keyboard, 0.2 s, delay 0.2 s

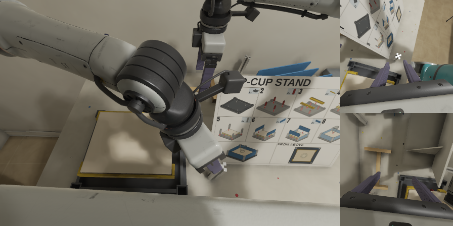R 103 353 373, 0 100 0, -5 0 -100, 115. L 90 351 112, 42 91 -5, 37 -22 -90, 50. Base. Head 3 56. Camera 1331, 0 83 56, 100 0 0

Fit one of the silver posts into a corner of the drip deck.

L> d10 f7 s2 i4 e8 l3
